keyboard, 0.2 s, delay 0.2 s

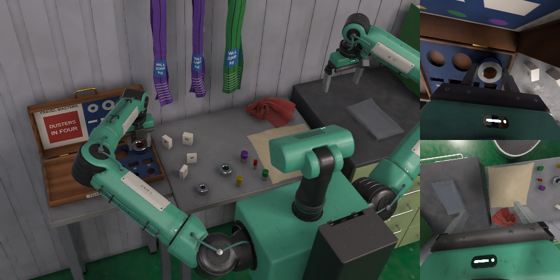R 459 963 1254, 0 100 0, -91 0 -40, 110. L -220 1237 1224, 0 100 -1, 94 0 33, 56. Base. Camera 1282, 2 70 71, 100 -3 0

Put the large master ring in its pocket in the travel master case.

L> x10
